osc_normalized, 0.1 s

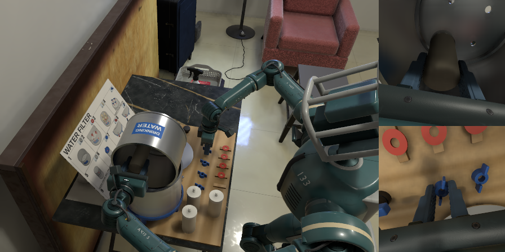R 419 -294 786, 0 1 -100, 1 100 1, 20. L 605 19 1010, 0 -99 -14, -100 0 -1, 46. Base. Camera 333 682 1836, 12 -72 -69, -98 -20 3

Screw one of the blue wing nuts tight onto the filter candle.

[0.047, 0.052, 0.086, 0.159, 0.062, -0.136, 1.00, 0.000, 0.000, 0.000, 0.000, 0.000, 0.000, 0.34, 0.000, 0.000, 0.000]
